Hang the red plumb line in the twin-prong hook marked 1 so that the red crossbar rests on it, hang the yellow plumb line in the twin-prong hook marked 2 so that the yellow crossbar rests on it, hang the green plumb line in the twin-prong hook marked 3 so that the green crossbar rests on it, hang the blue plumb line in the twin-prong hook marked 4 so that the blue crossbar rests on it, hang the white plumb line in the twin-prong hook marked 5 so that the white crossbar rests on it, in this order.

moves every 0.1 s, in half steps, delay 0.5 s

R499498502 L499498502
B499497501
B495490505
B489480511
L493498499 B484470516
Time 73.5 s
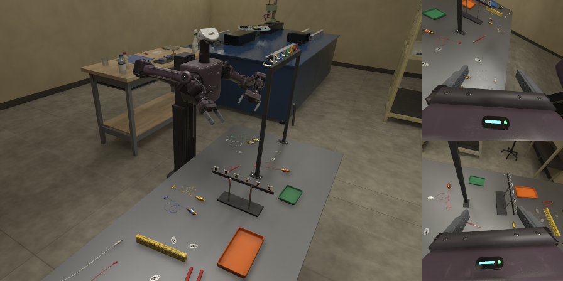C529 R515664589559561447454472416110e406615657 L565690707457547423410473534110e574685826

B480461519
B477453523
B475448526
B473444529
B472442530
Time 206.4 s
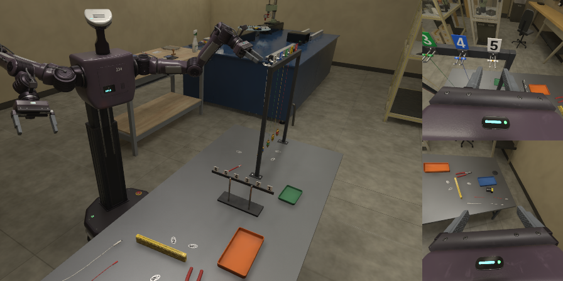C529 R345632488543561434434472431110e257583582 L560588614578543454449500414046e478617681

L453538527e476492559
L465526520e484494541
L479514513501502503500e490494522
L489506506e495494511
Le498496504
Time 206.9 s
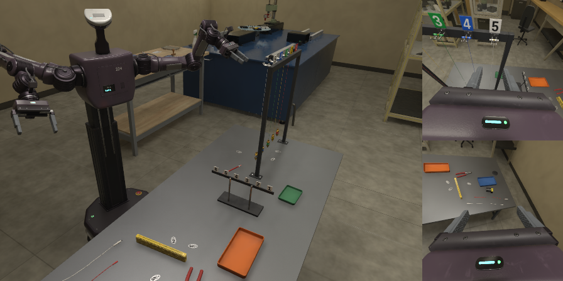C529 R345632488543561434434472431110e257583582 L543594623577546456450501414046e473612703

hold
hold
hold
hold
hold
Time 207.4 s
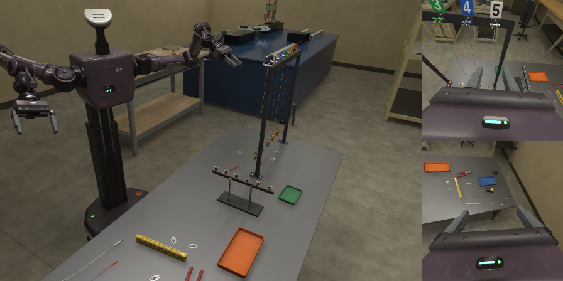C529 R345632488543562434434472431110e257584582 L538598626576548456449500414046e470612710

hold
hold
hold
hold
hold
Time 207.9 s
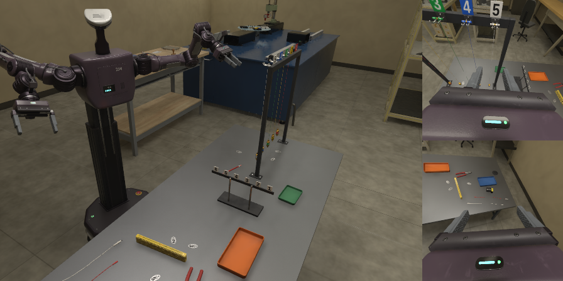C529 R345632488543561434434472430110e257583582 L538598626575548455449500414046e470611711

hold
hold
hold
hold
hold
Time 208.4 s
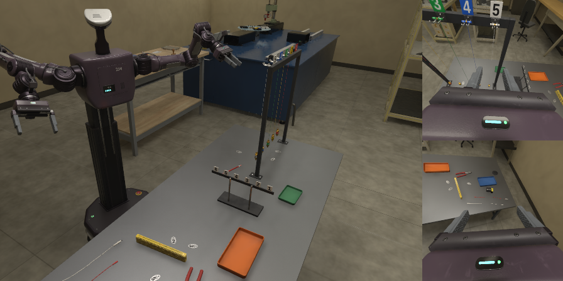C529 R345632488543561434434472431110e257583582 L538598626575548455449500414046e470611710

hold
hold
hold
hold
hold
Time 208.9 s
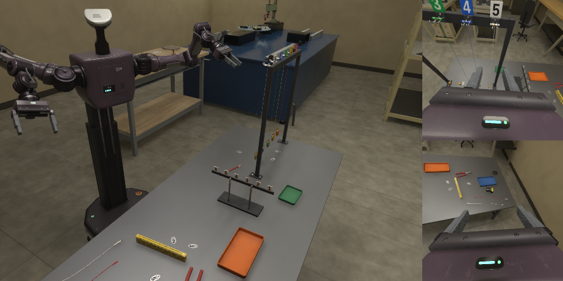C529 R345632488543561434434472431110e257583582 L538598626575548455449500414046e470611710

hold
hold
hold
hold
hold
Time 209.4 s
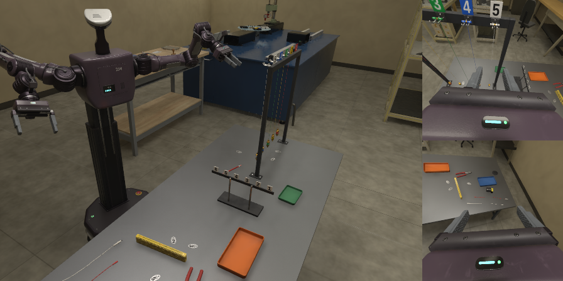C529 R345632488543561434434472431110e257583582 L538598626575548455449500414046e470611710

hold
hold
hold
hold
hold
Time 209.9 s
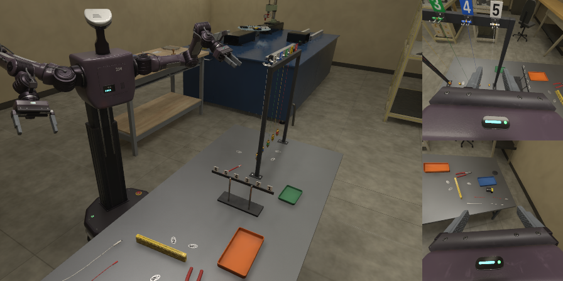C529 R345632488543561434434472431110e257583582 L538598626575548455449500414046e470611710

done
